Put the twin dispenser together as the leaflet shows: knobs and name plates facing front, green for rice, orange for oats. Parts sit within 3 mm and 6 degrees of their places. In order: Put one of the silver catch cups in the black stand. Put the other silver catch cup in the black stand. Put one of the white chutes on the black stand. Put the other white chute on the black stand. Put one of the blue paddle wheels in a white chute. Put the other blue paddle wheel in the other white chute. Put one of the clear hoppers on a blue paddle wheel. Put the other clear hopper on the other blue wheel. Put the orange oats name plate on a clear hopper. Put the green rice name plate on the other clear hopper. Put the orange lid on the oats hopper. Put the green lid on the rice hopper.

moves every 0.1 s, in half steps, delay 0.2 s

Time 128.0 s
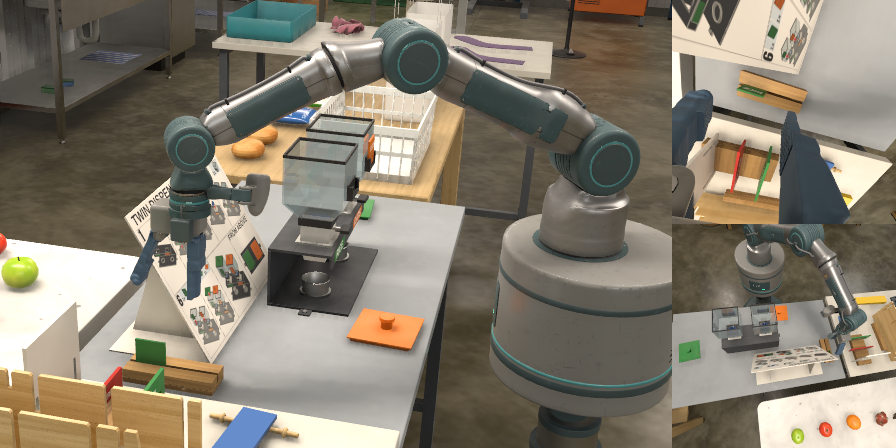C523 R444687609500600495598499478080e531587635

R496560503
R500530502
R502510502
hold
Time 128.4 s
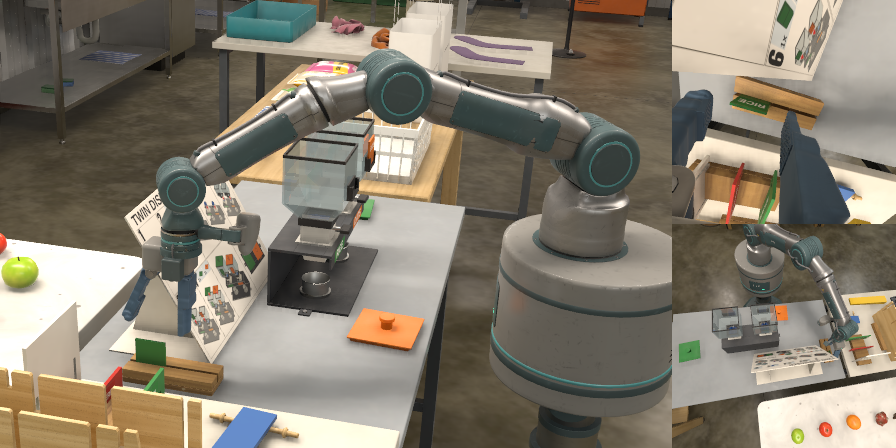C523 R442700609499600495598499478080e527595635

R502498501
hold
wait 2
R505496505
hold
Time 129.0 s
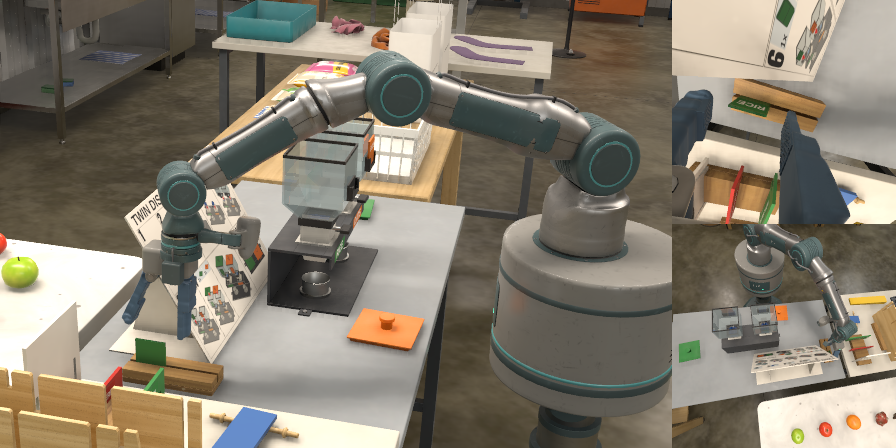C523 R442700609499600495597500478080e527595635

hold
hold
R502496500500500500505
hold
hold
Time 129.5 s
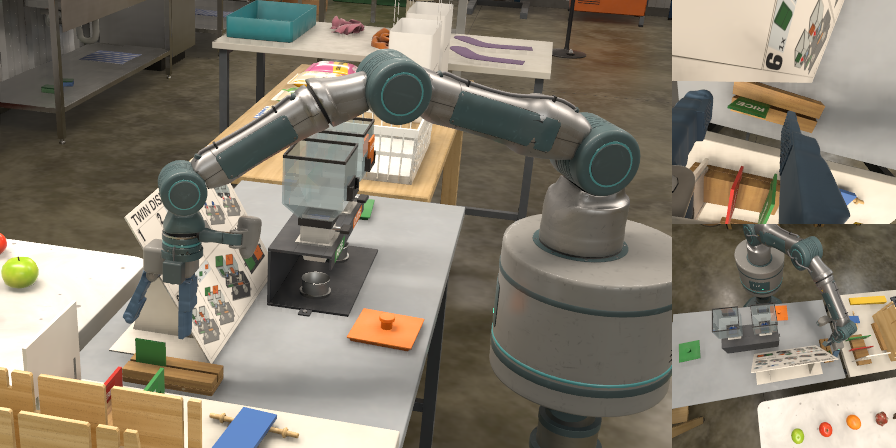C523 R443700610499600495597500478082e527595635

hold
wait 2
R505506505
R508516506
R510524506501500498500
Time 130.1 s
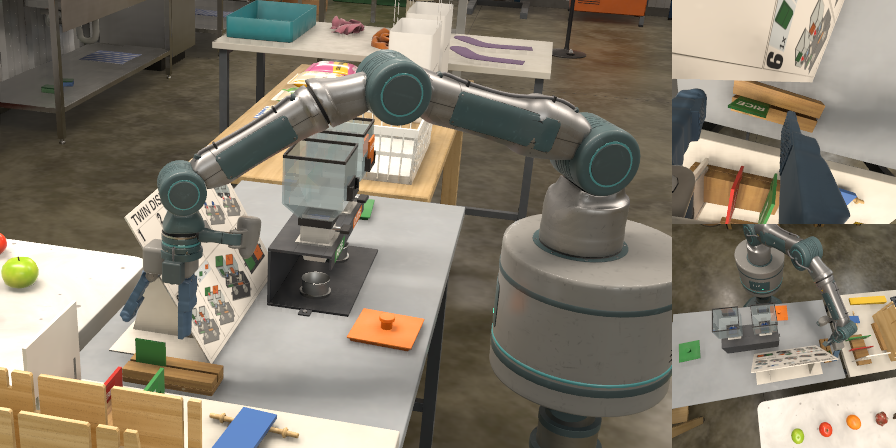C523 R443701610499600495597500478085e527595635

R507524503
R504526501
R502524502
R500524502
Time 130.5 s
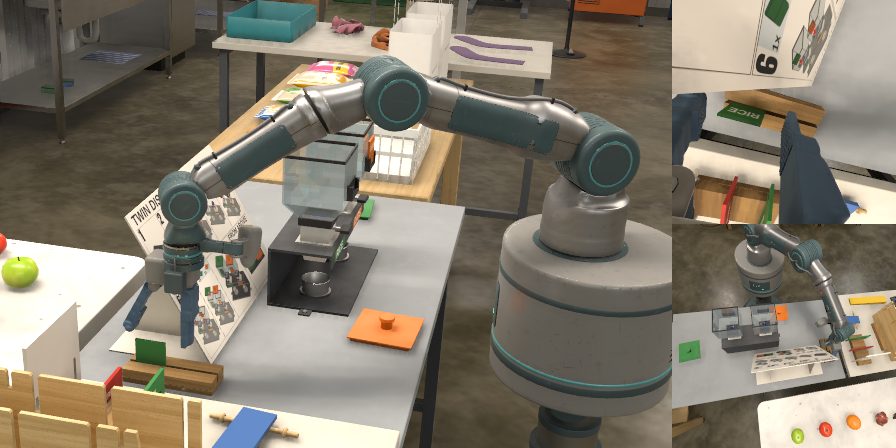C523 R443706611500600495597499478085e526598635

R496520503
R498510502
hold
hold
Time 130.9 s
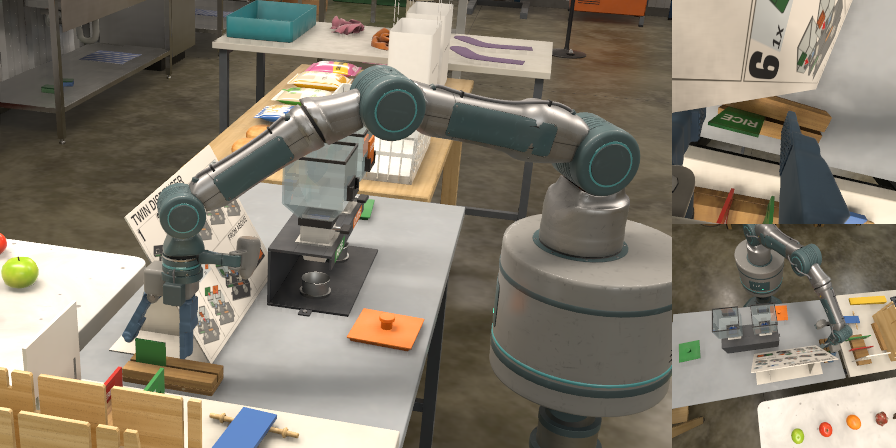C523 R443711611500600495597499478085e525602635

hold
R502496502500500500494
hold
hold
hold
